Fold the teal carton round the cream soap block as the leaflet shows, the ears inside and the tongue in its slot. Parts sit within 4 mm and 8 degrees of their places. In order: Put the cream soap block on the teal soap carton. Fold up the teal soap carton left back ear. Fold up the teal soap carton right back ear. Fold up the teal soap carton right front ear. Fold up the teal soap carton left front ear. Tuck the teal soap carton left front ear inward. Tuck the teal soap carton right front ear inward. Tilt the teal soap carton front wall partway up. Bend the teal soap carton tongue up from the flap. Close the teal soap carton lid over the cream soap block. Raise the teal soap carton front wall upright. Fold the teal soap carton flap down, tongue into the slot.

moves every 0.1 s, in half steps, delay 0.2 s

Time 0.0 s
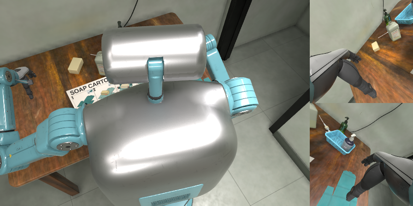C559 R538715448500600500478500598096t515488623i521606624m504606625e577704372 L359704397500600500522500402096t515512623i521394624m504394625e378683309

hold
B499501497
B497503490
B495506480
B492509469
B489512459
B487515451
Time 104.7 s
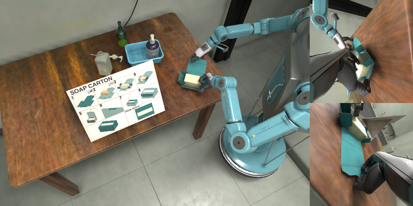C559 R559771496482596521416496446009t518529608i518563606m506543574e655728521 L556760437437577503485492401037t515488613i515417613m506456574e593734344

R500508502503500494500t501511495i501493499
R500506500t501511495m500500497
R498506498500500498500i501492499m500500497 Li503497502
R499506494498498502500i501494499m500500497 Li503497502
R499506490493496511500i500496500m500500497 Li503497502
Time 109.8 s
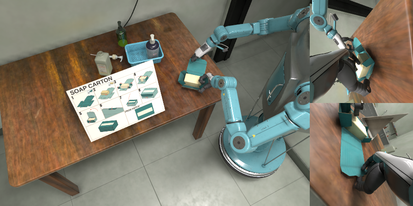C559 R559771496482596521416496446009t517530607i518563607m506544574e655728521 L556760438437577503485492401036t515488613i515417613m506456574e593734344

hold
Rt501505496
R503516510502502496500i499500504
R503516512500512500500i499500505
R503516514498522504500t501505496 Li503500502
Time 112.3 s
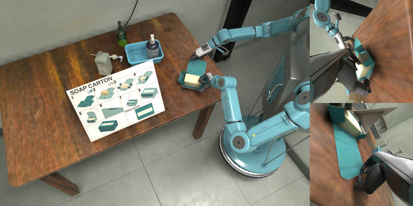C559 R559771497476595520409485460009t516530607i517564609m506544574e660731518 L556760438437577503485492401036t515488613i516418613m506456574e592734344

hold
Rt505503500
R497508492
Rt505504500
Rt506504499
hold
Rt506505499 Li503497501
Rt506505499
R497508494501500492500
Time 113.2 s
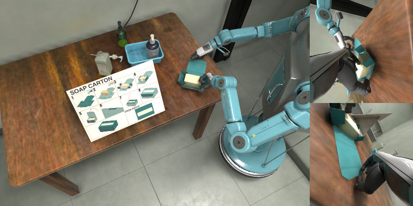C559 R559771497468593517412478459009t516530607i518563608m506544574e663732519 L556760438437577503485492401036t515488613i515418613m506456574e593734344

R498506496506500483500t507505499
R498504496506500479500t506505499
R499502494506500481500
R499502490503494486500
R498502484501486494500 Li502497503
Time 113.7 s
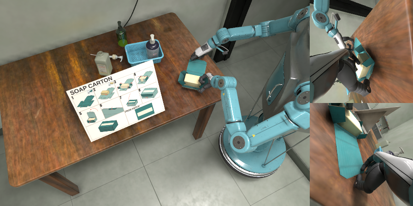C559 R559772498480596522410490459007t519531607i518563608m506544574e659730519 L556760438437577503485492401036t515488613i515418613m506456574e593734344

R498502482498482504500t504504498
R498504482495482510500
Rt504505497
Li502494503
Rt504505497 Li502494502
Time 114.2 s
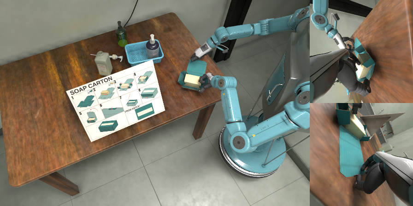C559 R559772496478595520415491448008t518530607i518563608m506544574e657728521 L556760438437577503485492401035t515489613i515420613m506456574e592734344

Li502493502
Rt504506497
Li502492502
hold
Rt503506497i499500499 Li502492502
R499502490498498502500 Li502492502
R500500498498494500500 Li502491502
R502494504498492502500t504506497
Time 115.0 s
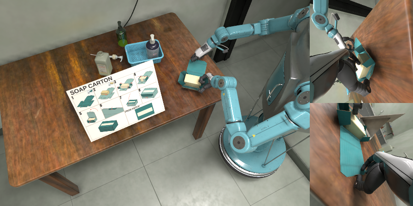C559 R559772496478595520415491448007t518531606i518563608m506544574e657728521 L556760437437577503485491402036t515489613i515419613m506456574e592734344

R503480506496494504500
R503468508495496508500
R504462519495496508500t501502500 Li502491503
R507464525495498508500t499498502
R504478519t497496502
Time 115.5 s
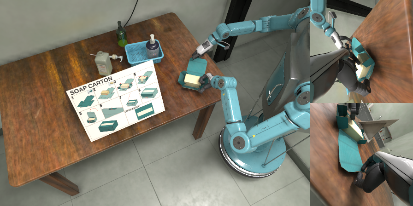C559 R560767498473595516418486444002t521536604i518563607m506544574e659726524 L556760437437577503485492401036t515489613i515418613m506456574e593734344

Rt497495502
Li502491502
R498502502
R498500500
R495496491500500496500
R490494481503500492500
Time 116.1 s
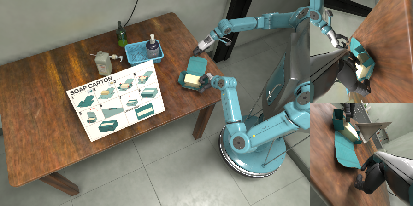C559 R560762501471595514419483444007t518531606i518563607m506544574e662723528 L556760437437577503485492402036t516488613i515418613m506456574e593734344

R488502477507502491500 Li502490502
R490514479507504489500
R495526489505504490500
R498536500505502492500
R499538506505502492500
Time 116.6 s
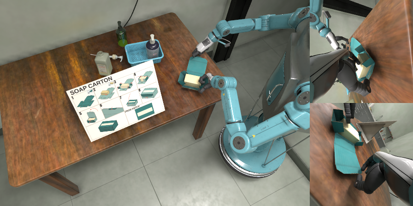C559 R559763496477596518417491444007t518531606i518563607m506544574e656724525 L556760437437577503485492401036t516488613i515418613m506456574e593734344

R499534506505502490500
R500524504505502492500
R498516502505502492500
R496508496503502494500
R497502492502502496500
